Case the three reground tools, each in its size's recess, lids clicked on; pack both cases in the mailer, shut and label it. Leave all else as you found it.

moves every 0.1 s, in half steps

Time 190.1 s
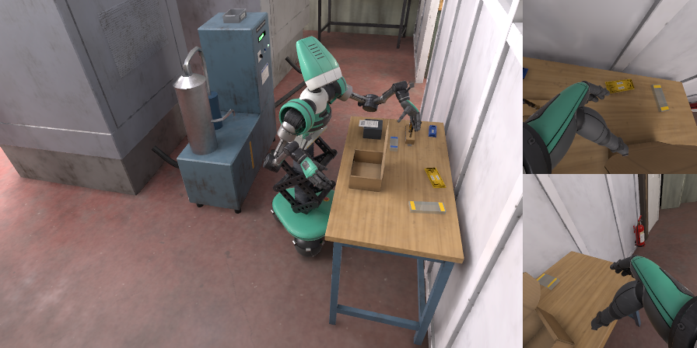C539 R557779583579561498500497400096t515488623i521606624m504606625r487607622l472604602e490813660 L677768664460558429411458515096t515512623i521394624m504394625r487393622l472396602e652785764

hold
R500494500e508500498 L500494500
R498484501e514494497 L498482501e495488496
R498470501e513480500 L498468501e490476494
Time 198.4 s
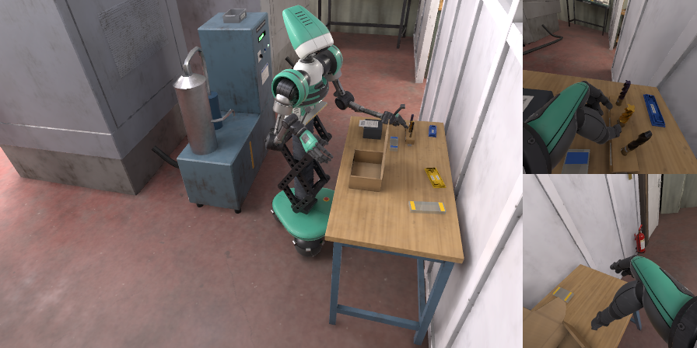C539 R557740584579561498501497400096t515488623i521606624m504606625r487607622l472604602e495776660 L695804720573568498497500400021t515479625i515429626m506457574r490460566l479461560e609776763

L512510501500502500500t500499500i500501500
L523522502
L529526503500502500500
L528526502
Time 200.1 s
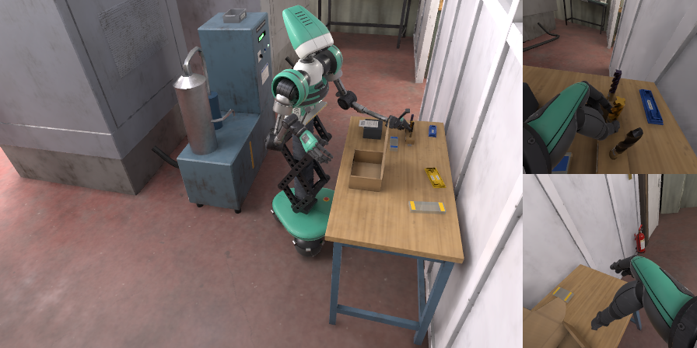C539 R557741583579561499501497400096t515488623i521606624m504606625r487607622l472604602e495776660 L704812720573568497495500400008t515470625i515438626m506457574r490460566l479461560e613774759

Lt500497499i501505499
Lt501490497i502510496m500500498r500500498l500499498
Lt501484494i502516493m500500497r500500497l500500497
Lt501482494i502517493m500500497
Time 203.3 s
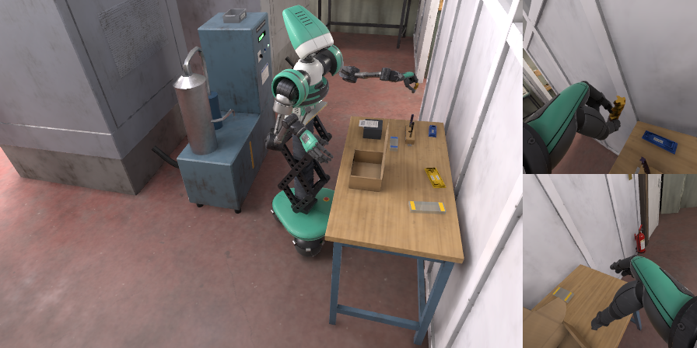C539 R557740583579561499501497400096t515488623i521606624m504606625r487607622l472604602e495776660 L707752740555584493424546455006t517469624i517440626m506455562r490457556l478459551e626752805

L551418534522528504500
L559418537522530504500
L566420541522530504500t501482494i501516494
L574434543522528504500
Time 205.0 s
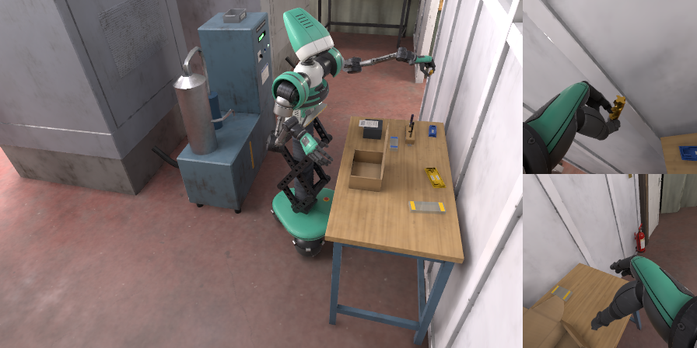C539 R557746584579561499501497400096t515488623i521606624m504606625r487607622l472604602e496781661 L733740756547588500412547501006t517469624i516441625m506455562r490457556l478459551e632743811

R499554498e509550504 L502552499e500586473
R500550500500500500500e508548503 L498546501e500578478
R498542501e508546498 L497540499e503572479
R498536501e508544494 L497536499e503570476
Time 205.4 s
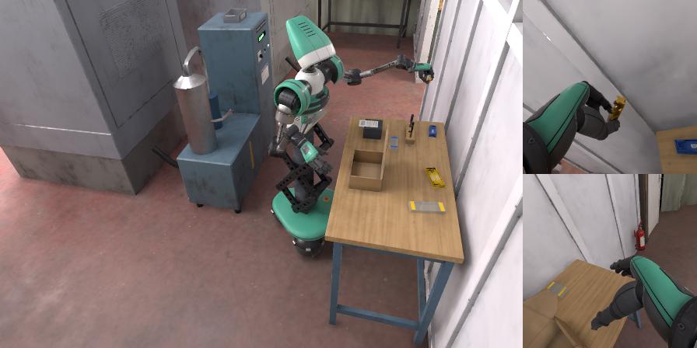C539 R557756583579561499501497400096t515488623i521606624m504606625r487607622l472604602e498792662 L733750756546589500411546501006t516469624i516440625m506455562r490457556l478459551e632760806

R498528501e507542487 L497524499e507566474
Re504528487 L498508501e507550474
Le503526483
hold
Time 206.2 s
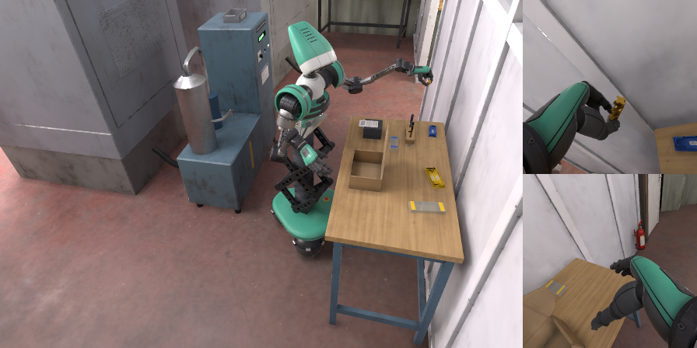C539 R557760584579561499501497400096t515488623i521606624m504606625r487607622l472604602e499798660 L733755755546589501411546502006t516469624i516440625m506455562r490457556l478459551e634770800

L521530440519506511500
L523556435522508513500
L524574436525508514500
L521584440528508515500
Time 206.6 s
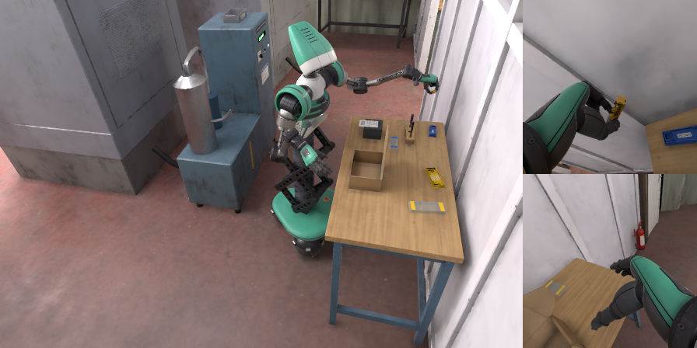C539 R557760583579561499501497400096t515488623i521606624m504606625r487607622l472604602e499798660 L738765742538591513408537513006t516469624i516440625m506455562r490457556l478459551e641767791

L519590445530510514500
L518594451530510514500
L514596457529510517500t500482494
L512596462529510517500
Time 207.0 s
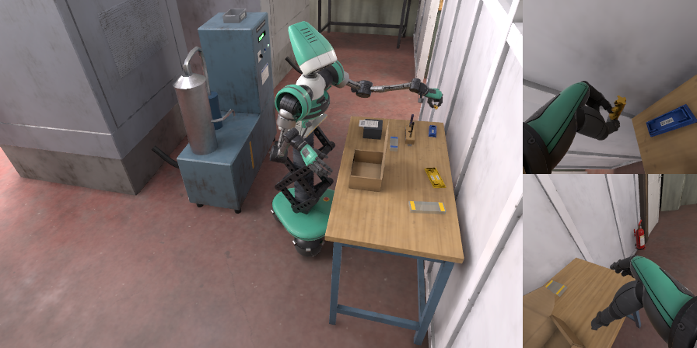C539 R557760583579561499501497400096t515488623i521606624m504606625r487607622l472604602e499798660 L741785732529591531406522525006t516469624i516440625m506455562r490457556l478459551e644768780

L511596470531510516500
L507594474530510514500
L503580480525510514500
L503564487519508511500
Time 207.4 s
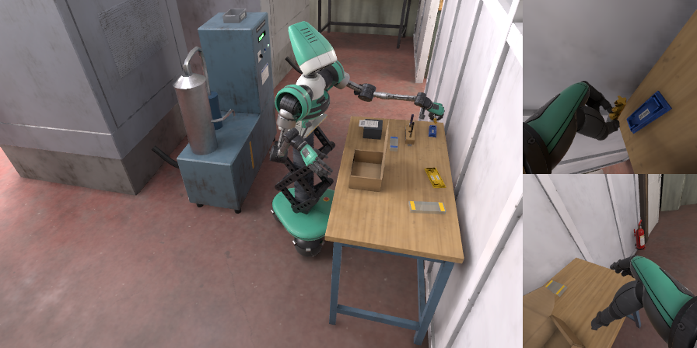C539 R557760583579561499501497400096t515488623i521606624m504606625r487607622l472604602e499798660 L743804728521585547406504535006t516469624i516440625m506455562r490457556l478459551e646769768

L502534495512504505500
L499512498
hold
hold
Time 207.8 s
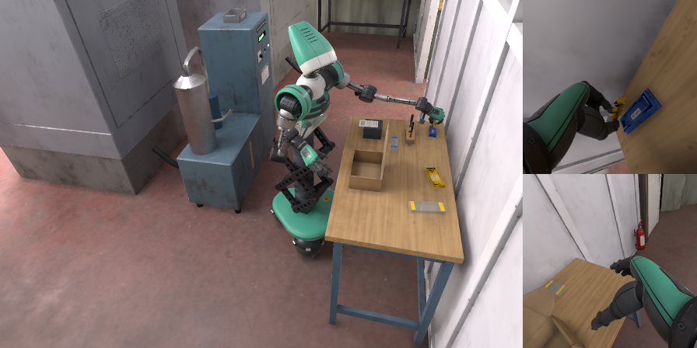C539 R557760583579561499501497400096t515488623i521606624m504606625r487607622l472604602e499798660 L743809727520583552407500537006t516469624i516440625m506455562r490457556l478459551e646769765

L497516499496502502500
L497532499495502503500
L497540499
L497532499496502500500
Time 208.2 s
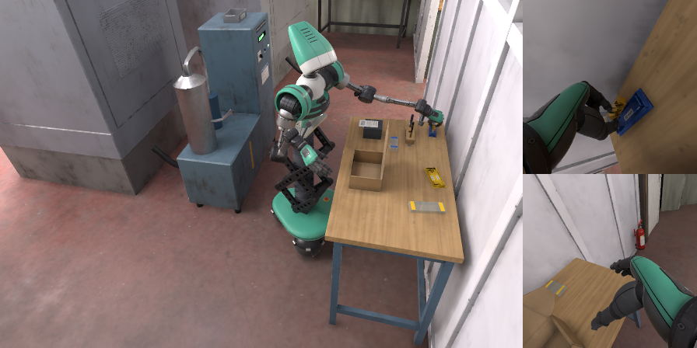C539 R557761583579561499501497400096t515488623i521606624m504606625r487607622l472604602e499798660 L743814727520585549407500537006t516469624i516440625m506455562r490457556l478459551e645770765

L497524499
L499516503
L500508504
L502502508
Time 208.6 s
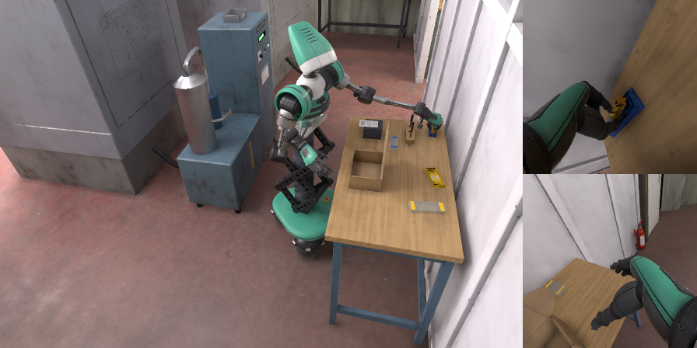C539 R557760583579561499501497400096t515488623i521606624m504606625r487607622l472604602e499798660 L743819727520585548408500538006t516469624i516440625m506455562r490457556l478459551e644771765

hold
hold
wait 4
L498496501
hold
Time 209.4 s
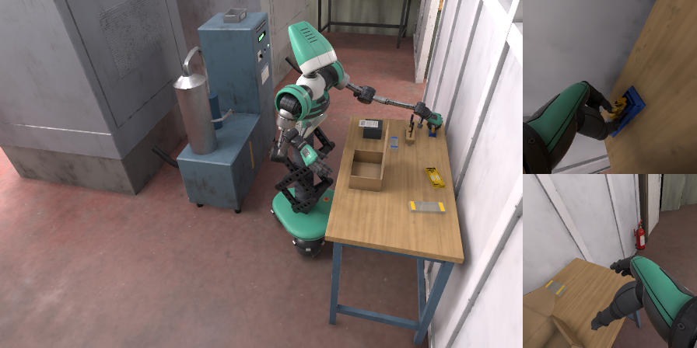C539 R557760583579561499501497400096t515488623i521606624m504606625r487607622l472604602e499798660 L743819728520585548408500538006t516469624i516440625m506455562r490457556l478459551e644771766

hold
hold
L500498500t500491497i502509497
Lt499500500i500501500
Lt500501500i500499500
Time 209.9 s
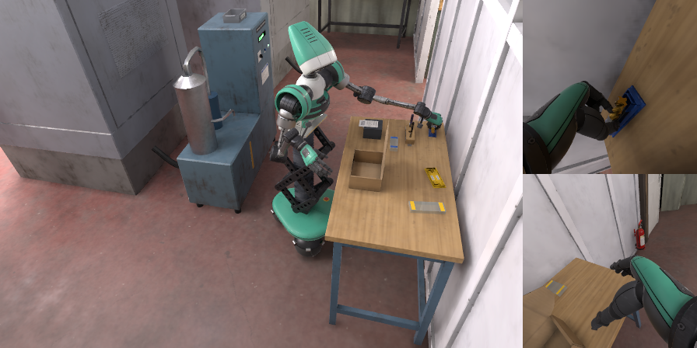C539 R557761583579561499501497400096t515488623i521606624m504606625r487607622l472604602e499798660 L743819728520585548408500538007t516469624i516440626m506455562r490457556l478459551e644771766

Lt500501500i499498500
Lt500502500i499498500
Lt500504500i499495500m500500502r500501501l500501501
Li500494500r500501502
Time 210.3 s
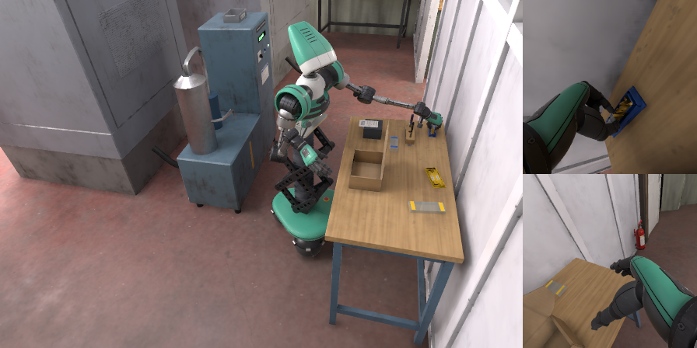C539 R557761583579561499501497400096t515488623i521606624m504606625r487607622l472604602e499798660 L743819728520585548408501538011t515472624i515437626m506455563r490457556l478459551e644771766

Lm500500505r500502506l500501504
Lm500503506r500501504
Lm500501507r500503504l501501506
Lm500500505r500501505
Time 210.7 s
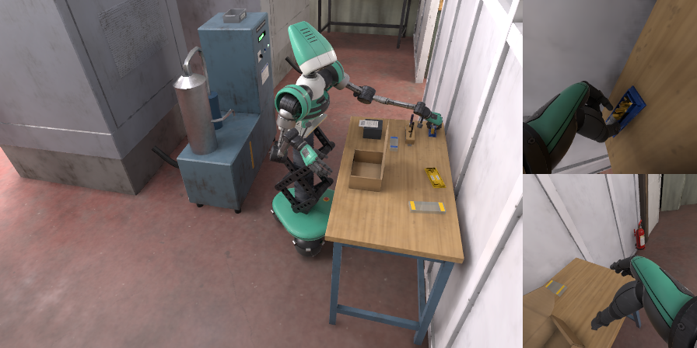C539 R557761583579561499501497400096t515488623i521606624m504606625r487607622l472604602e499798660 L743819728520585548408500538014t515474624i515432626m506458569r490459561l478460555e644771766

Lm500499504l501501504
Lr500499503
Lm500500502
Lr500500501
hold
L500494500
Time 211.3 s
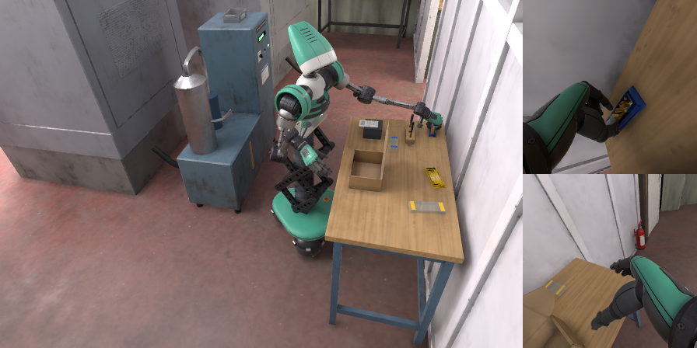C539 R557761583579561499501497400096t515488623i521606624m504606625r487607622l472604602e499798660 L743819728520585548408500538015t515474624i515432626m506457574r490460566l479461559e644771766

L500482500
L500468500
L498456501
L498452501
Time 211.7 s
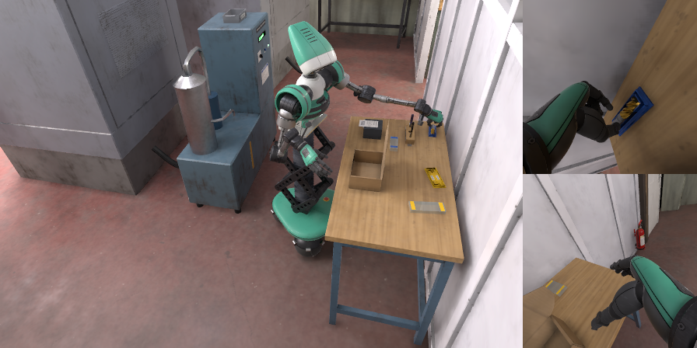C539 R557761583579561499501497400096t515488623i521606624m504606625r487607622l472604602e499798660 L743815728520585548408501538015t515474624i515432626m506457574r490460566l479461559e645770767

L500456500
L500468500
L500484500
hold
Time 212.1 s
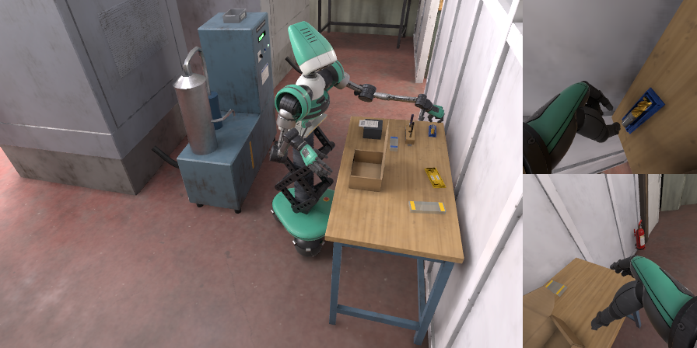C539 R557761583579561499501497400096t515488623i521606624m504606625r487607622l472604602e499798660 L743806728520585548408501538015t515474624i515432626m506457574r490460566l479461559e646769768

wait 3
Lt500501500i500498500m500500501
Lt499509502i501489502m499499512
Lt499522502i503477502m498487534
Lt500532499i506469499m498461547
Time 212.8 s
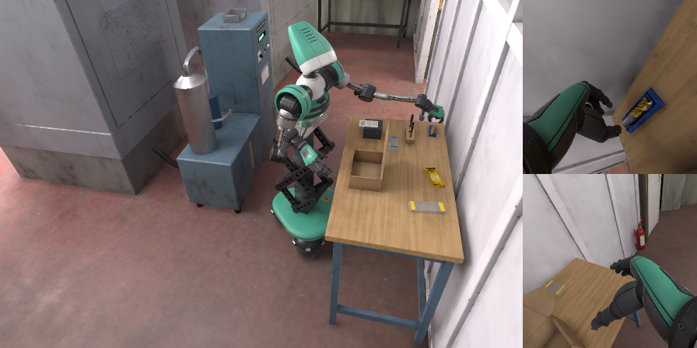C539 R557761583579561499501497400096t515488623i521606624m504606625r487607622l472604602e499798660 L743807728520585548408500538030t514483626i516420628m506456588r490460566l479461559e646769768

Lt501529497i505476497m500441537
Li506485497m502454517
Lm502473502
Li502497499m501489499
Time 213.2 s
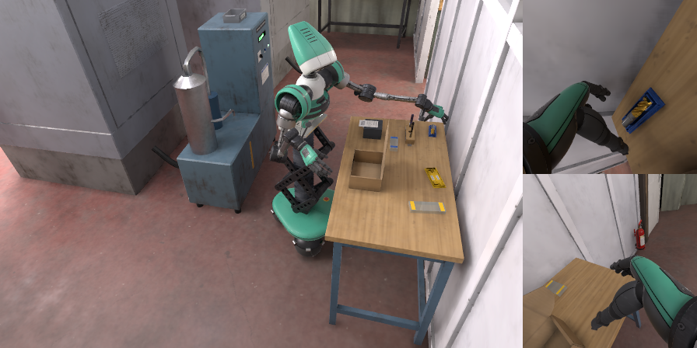C539 R557761583579561499501497400096t515488623i521606624m504606625r487607622l472604602e499798660 L743807728520585548408500538096t515511623i523395625m506399625r490460566l479461559e646769768

Lm500494500
L492486502498500501500t500495501i500508501m500508500
L475464504493498504500t500490501i500514501m500513500
L455440505485498505500t500485501i500514501m500512500e496500545
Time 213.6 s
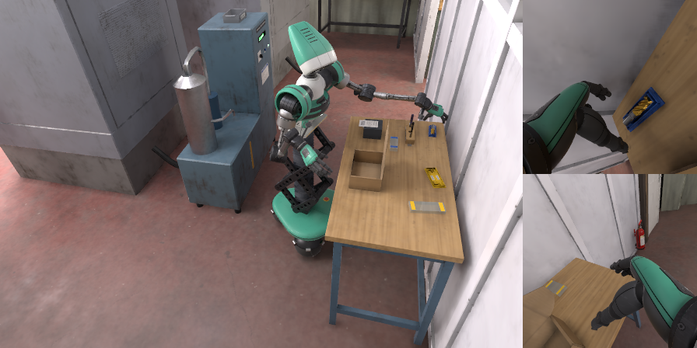C539 R557761583579561499501497400096t515488623i521606624m504606625r487607622l472604602e499798660 L742805728520586547408500538095t515509624i524399625m506399625r490460566l479461559e645769770

L440426506479496508500t500487500i500511500m500511500e494498555
L427422506478496509500t499496500i500505500m500505500e491502552
L419428503476496510500t499496500i500503500m500505500
L411436498474496511500t500494500i500501500
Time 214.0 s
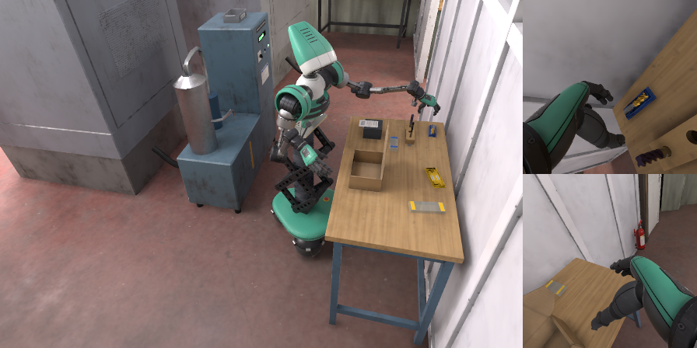C539 R557761583579561499501497400096t515488623i521606624m504606625r487607622l472604602e499798659 L726788729514594532407502536069t515496624i524413626m506411625r490460566l479461559e643770781

L404448493474496511500t500498500
L399464486475496513500t500497500i500502500m500502500
L394480482475496513500t500501500i500501500m500501500
L396496477477496512500i500499500
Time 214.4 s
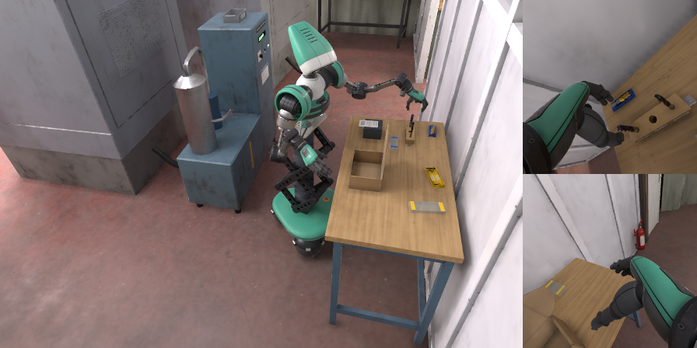C539 R557760583579561499501497400096t515488623i521606624m504606625r487607622l472604602e499798659 L705780725507599514406502533063t515492624i524414626m506414625r490460566l479461559e637774788

L396512472477498512500i500499500m500499500
L401526465478498509500
L407540462479496508500
L417554457482496509500
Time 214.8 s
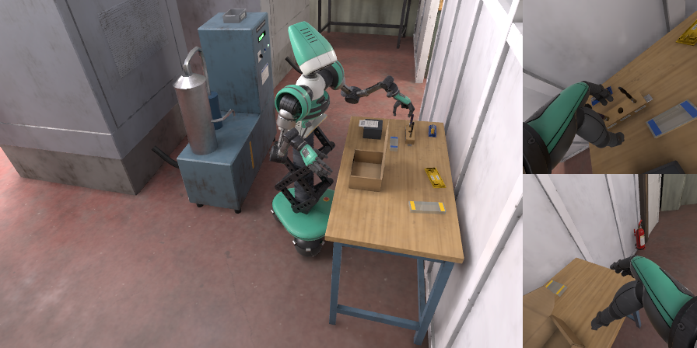C539 R557760583579561499501497400096t515488623i521606624m504606625r487607622l472604602e499798659 L684785718501600498405502531064t515493624i524413626m506413625r490460566l479461559e627783790

L428564451482498509500
L446574447484498508500
L467580445488498506500
L492574448490500503500
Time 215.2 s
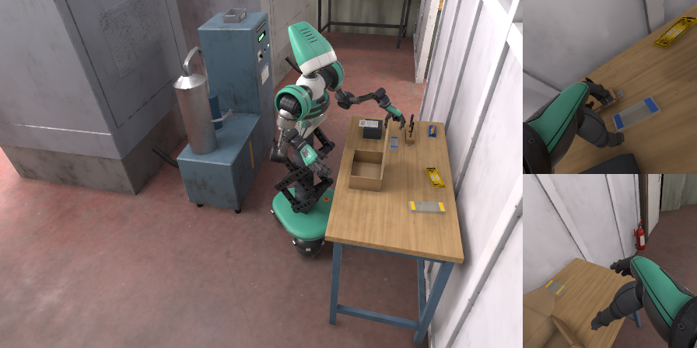C539 R557760583579561499501497400096t515488623i521606624m504606625r487607622l472604602e499798659 L672800707496599487404500529065t515493624i524413626m506413625r490460566l479461559e617791788

L512558458492500502500
L519536472
L514516488
hold
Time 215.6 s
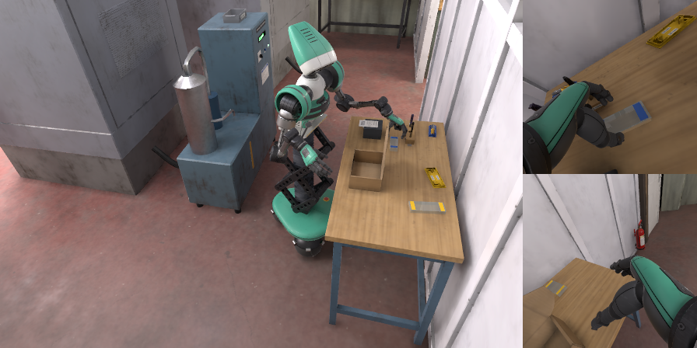C539 R557761583579561499501497400096t515488623i521606624m504606625r487607622l472604602e499798659 L675809700495598483404500529065t515493624i524413626m506413625r490460566l479461559e615793785

hold
L498498501
L497508499t500498500m500501500
L496524497500502500500t500493500i500503500m500504500r500500499l500500499
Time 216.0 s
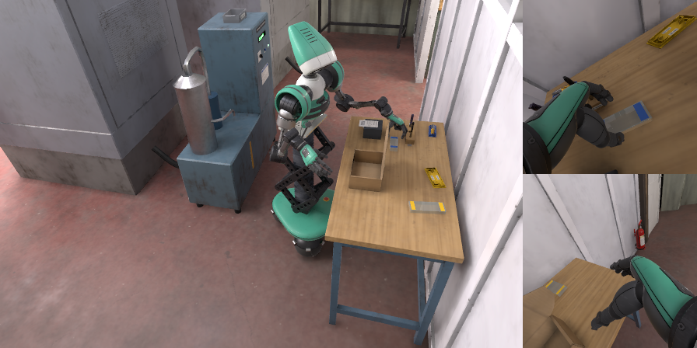C539 R557760583579561499501497400096t515488623i521606624m504606625r487607622l472604602e499798659 L675809700495598483404500529064t515493624i524413626m506413625r490460566l479461559e615793785

L497538495500504500500t500498500i500501500m500501500r499500500l500500501
L497542495t500492500i500504500m500504500r500500499l500500499
L497540495t500502500i500501500m501500500r500500501l500500501
L498536496t500503500m501500500
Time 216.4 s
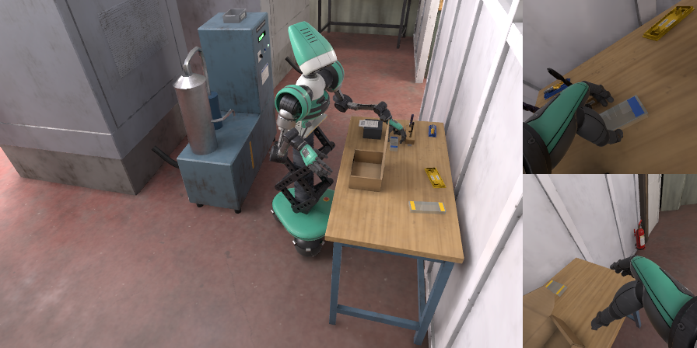C539 R557761583579561499501497400096t515488623i521606624m504606625r487607622l472604602e499798659 L674818699495598483405500530055t515487625i524416626m506417625r490460565l479461559e612794786

L499526498i500499500m500499500
hold
L500502500
hold
hold
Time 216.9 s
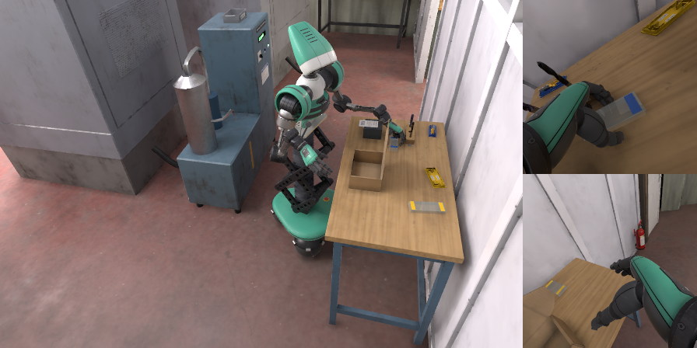C539 R557760583579561499501497400096t515488623i521606624m504606625r487607622l472604602e499798659 L674821699495598483405500530060t515491625i524416626m506416625r490460566l479461560e611794786

Lt500495500i500505500m500505500
hold
Lt500495500i500505500m500505500
Lt500496500i500505500m500505500
